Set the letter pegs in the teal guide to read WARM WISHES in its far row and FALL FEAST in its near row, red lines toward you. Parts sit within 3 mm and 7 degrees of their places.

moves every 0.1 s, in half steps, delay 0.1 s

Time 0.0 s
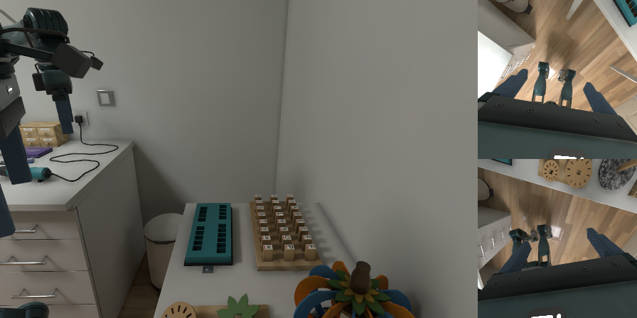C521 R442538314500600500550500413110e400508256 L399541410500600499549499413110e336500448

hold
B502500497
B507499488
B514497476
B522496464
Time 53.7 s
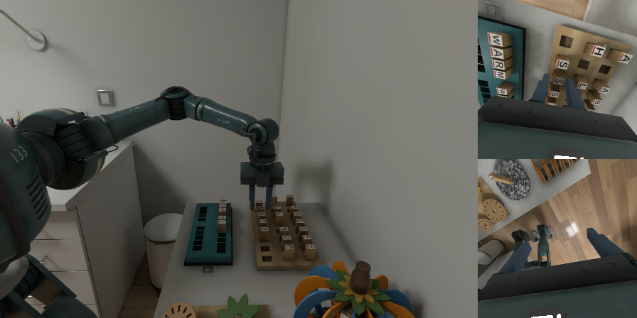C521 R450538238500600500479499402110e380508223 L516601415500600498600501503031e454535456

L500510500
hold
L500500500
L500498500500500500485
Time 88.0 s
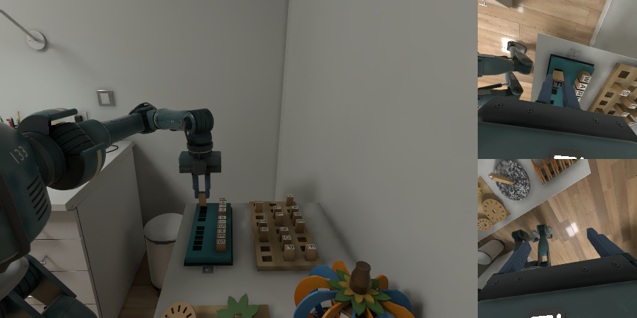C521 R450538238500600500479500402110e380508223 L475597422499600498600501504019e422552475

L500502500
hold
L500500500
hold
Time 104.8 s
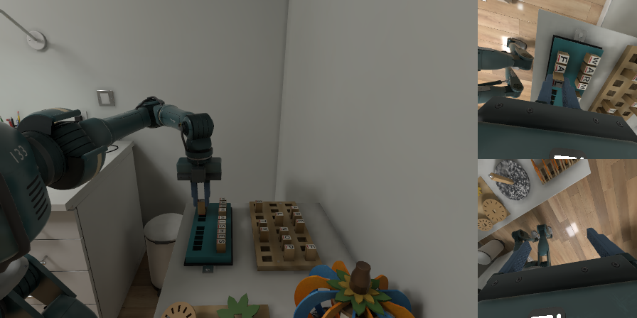C521 R450538238500600500479500402110e380508223 L476597413499600499600501503019e430546472

hold
L500500500
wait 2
L500502500
L498504502498498498500
L498508502
L500510500
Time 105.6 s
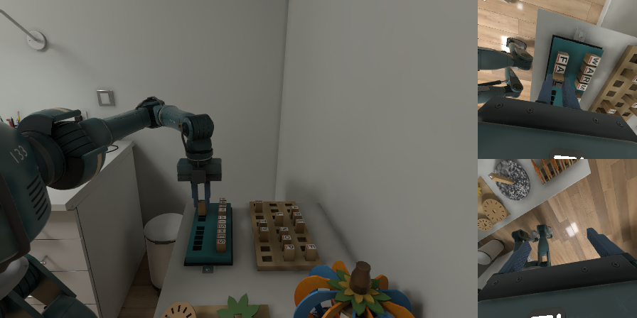C521 R450538238500600500479500402110e380508223 L476598413500600498600500504019e429547472

L500512500
L500512500
L500512500
L500510500
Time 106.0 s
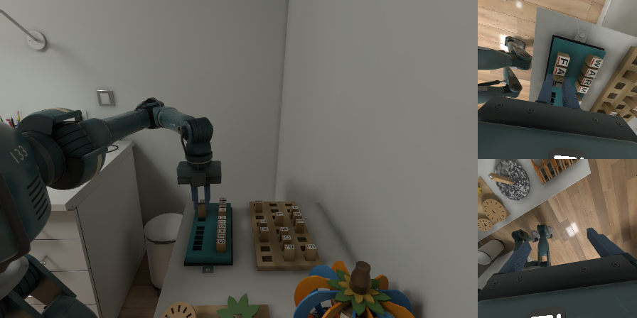C521 R450538238500600500479500402110e380508223 L476600413500600498600500504019e429547472

L500510500
L500512500
L500510500
hold
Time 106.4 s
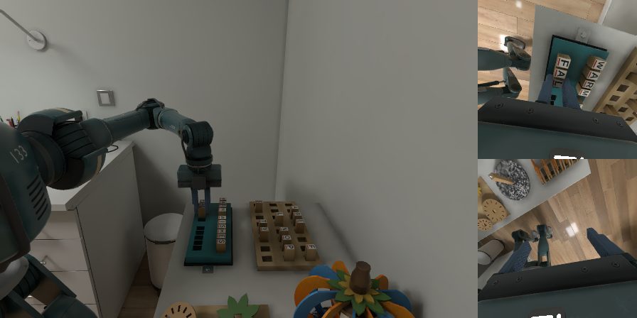C521 R450538238500600500479500402110e380508223 L476602413500600498600500504019e429547472

hold
L500500500
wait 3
L500500500500500500510
hold
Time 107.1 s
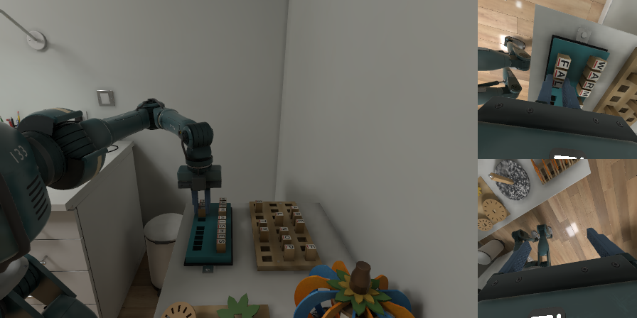C521 R450538238500600500479500402110e380508223 L476602413500600498600500504025e430547472

hold
hold
L500496500500500500503
L500486500
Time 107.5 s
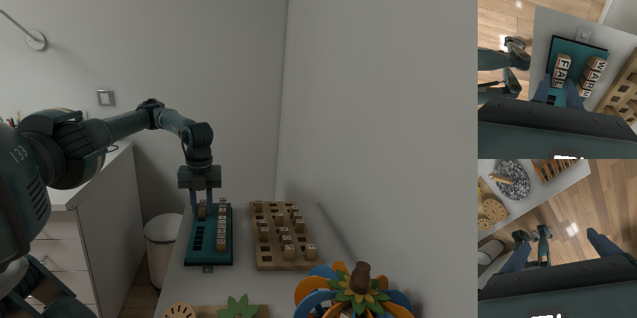C521 R450538238500600500479500402110e380508223 L476602413500600498600500504032e430547472

L502474500
L508462498
L524462497
L546474494
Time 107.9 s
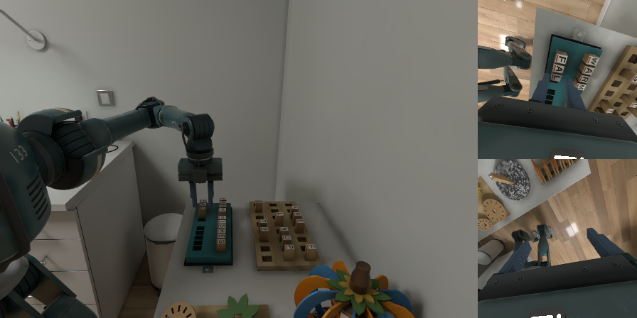C521 R450538238500600500479499402110e380508223 L478595412500600498600500504032e431545472

L564488492
L578496491
L584500489500502500500
L586500489e556470460
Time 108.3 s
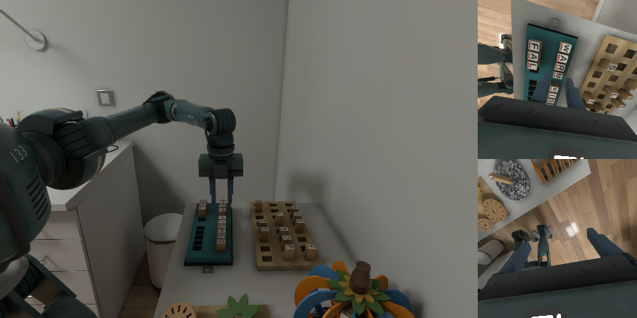C521 R450538238500600499479499402110e380508223 L494593411500600498600500504032e443539465

L586500489e554468456
L588500489
L586502489
L582502489
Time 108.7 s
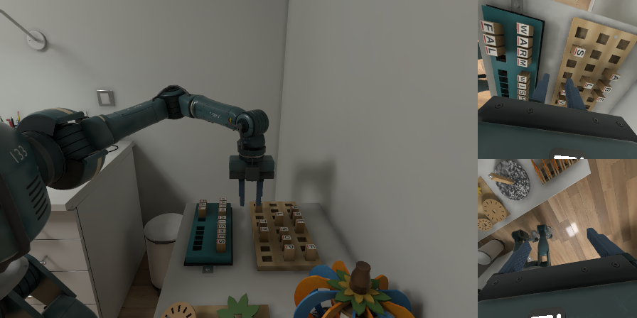C521 R450538238500600499479499402110e380508223 L513593409500600498600500504032e455534455

L574504491
L560510492502500500500
L542514496
L524512497
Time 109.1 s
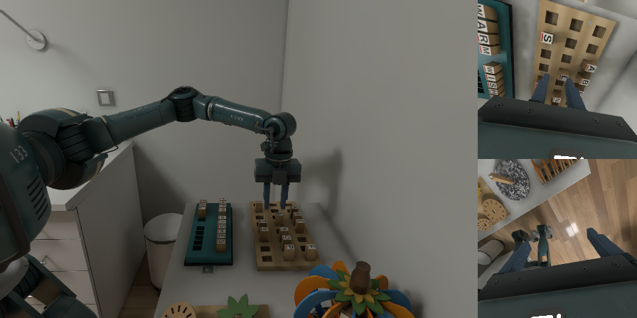C521 R450538238500600499479499402110e380508223 L527595408499600499600501504032e463534446

L512508498
hold
L500502500
hold
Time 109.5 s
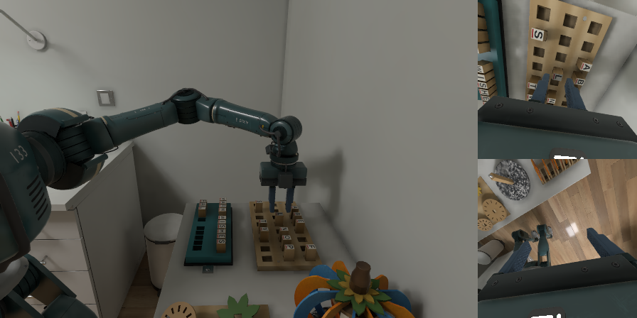C521 R450538238500600500479500402110e380508223 L528596407500600499600500504032e464535445

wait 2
L500510500
L500520500498500500500
L500526502
L500524502500500500495
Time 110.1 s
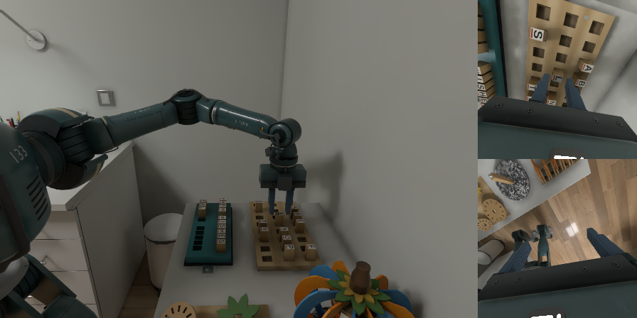C521 R450538238500600500479500402110e380508223 L528600408500600498600500504032e464536445

L498518500
L500508498
L500502500
hold
